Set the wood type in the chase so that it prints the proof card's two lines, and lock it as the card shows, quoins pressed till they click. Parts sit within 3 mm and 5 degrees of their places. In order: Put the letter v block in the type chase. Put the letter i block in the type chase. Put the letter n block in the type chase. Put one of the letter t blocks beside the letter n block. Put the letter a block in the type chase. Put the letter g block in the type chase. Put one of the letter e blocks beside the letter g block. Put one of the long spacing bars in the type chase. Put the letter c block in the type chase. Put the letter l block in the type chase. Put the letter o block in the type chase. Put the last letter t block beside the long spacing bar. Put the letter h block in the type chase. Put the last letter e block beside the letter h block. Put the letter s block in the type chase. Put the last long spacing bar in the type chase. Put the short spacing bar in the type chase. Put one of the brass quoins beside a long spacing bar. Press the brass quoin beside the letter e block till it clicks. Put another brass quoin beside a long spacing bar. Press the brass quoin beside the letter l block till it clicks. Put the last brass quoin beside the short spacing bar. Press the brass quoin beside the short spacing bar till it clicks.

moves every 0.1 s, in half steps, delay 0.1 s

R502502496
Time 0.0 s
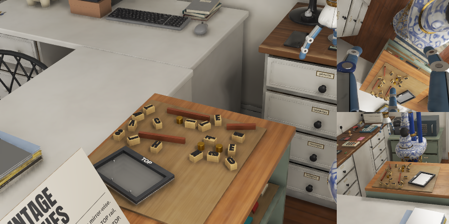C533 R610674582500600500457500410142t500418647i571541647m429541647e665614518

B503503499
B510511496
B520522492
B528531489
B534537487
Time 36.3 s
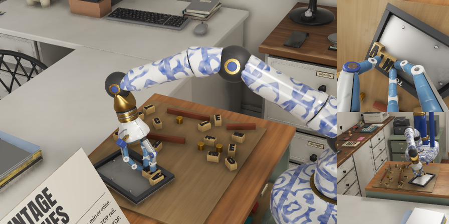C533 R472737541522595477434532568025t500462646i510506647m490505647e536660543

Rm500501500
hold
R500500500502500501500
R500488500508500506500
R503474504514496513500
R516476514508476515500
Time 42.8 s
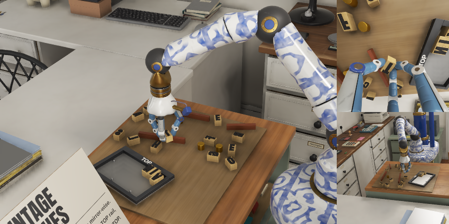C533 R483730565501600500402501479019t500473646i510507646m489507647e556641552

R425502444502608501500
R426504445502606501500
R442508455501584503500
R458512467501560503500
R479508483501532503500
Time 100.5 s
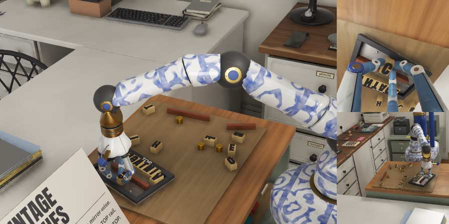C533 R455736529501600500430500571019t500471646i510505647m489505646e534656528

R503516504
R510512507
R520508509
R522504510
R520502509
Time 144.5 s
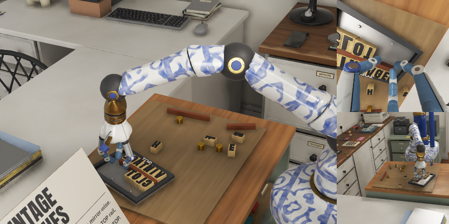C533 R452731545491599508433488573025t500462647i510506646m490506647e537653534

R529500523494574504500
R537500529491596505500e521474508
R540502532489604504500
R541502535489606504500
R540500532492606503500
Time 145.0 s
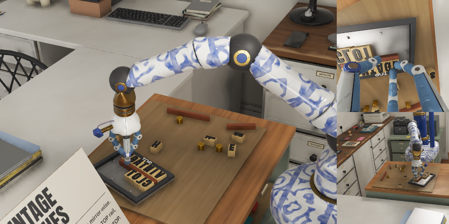C533 R461731552494600506508494600025t500462647i510506646m490506647e542646535

R542502533493604501500
R540502532493604501500
R540500532493606501500
R541502530494606499500
R540502532496606498500
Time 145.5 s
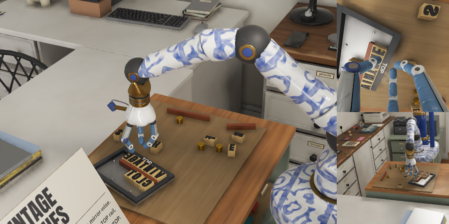C533 R474731562497600502593502537025t500462647i510506646m490506647e546641533

R539506534496606498500e509488500
R538510531496600498500e507492499
R534508527497584496500e498496486
R523504517499560497500e484504464
R512502508501532498500e485506466
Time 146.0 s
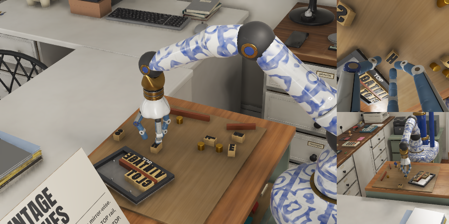C533 R482732570500600500591500459025t500462647i510506646m490506647e546640530

Re494502484
hold
hold
R503516499e494504493
R507528499500500500500e489510486
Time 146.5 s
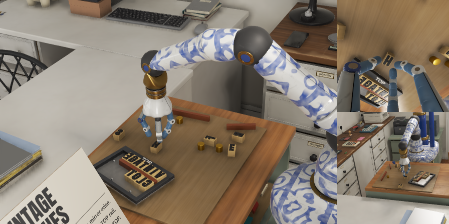C533 R483732570500600500587500451025t500462647i510506646m490506647e544641527

R504532500e487512485
R503530499e486512487
R499522502e488510492
R495514502
hold
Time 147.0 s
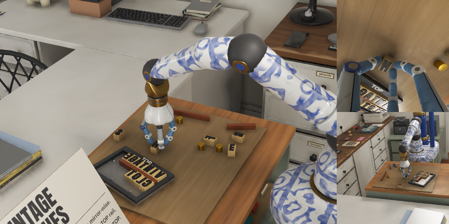C533 R484739570500600500587500451025t500462647i510506646m490506647e541644524

hold
hold
hold
Rt500509500
hold
hold
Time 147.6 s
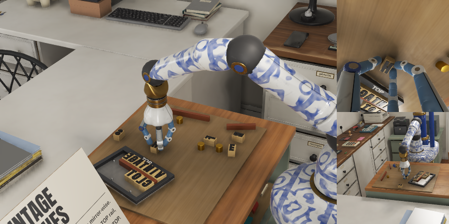C533 R483740570500600500587500451022t500467647i510506646m490506647e541644524

hold
Rt500503499i500499500
Rt500505498i500498501m499499499
Rt500506498i500497501m499498499
Rt500506498
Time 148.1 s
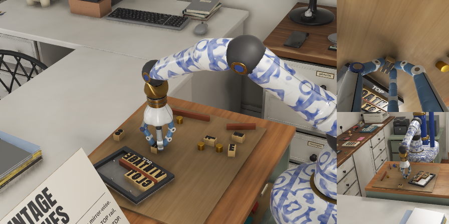C533 R483740570500600500587500451019t500472646i510507648m490507646e541644524

Rt500506498i499496500m499496499
Ri499495499
Ri499495497m499495499
Ri501495497m500495499
R500500500
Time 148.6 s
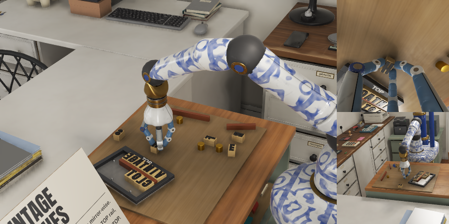C533 R483740570500600500587500451019t500472646i510506647m489505646e541644524

R500490500
R500478500
R502466501
R500460500500496500500
R490466493500478500500
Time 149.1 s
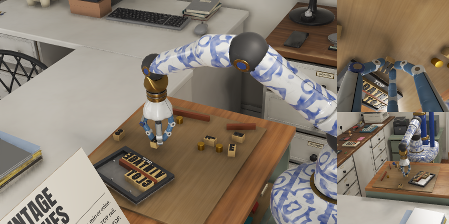C533 R483731570500600500589500454019t500471646i511506646m489505646e543642524

R478476485498454499500
R468490478498426499500
R461500470498404499500
R456502466500396500500
R456502466499394502500
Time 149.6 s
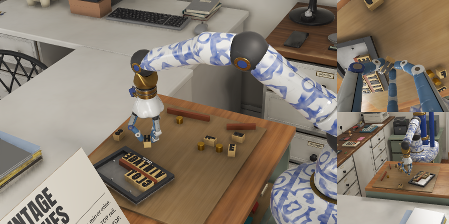C533 R474729563501600501597499523019t500471646i511505646m489505646e542643526

R456502466497394501500
R456504466498394499500
R456504466497394501500
R456502466497394501500
R458502467499394502500
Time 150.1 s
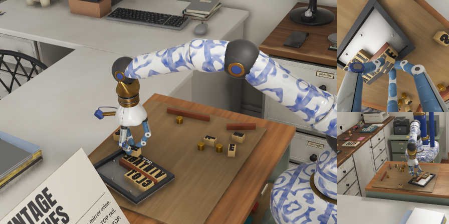C533 R462729554501600500531500595019t500471646i511505646m490505646e537650529

R456504466499394502500
R456502466499394502500
R457504469498398499500
R465508475498416499500
R475512482499440502500
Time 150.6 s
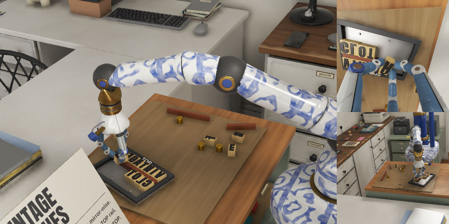C533 R451729545500600500440500580019t500471646i511505646m490505646e530663529

R489508490499468502500
hold
hold
hold
hold
R503516499500500500500
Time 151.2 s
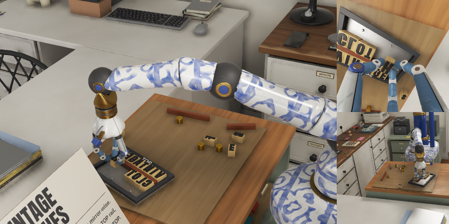C533 R450730544500600500429500571019t500471646i511505646m490505646e530664529

R503528499500498500500
R503532499
R500530500
R500522500
R500514500
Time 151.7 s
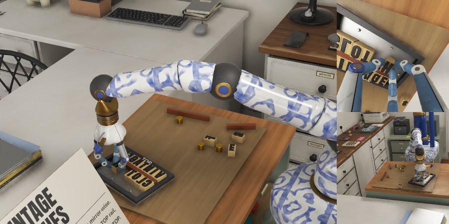C533 R450737544500600500429500570019t500471646i511505646m490505646e529665529

hold
hold
hold
Rt500485499i499501501m501501501
Ri499501502m501502502
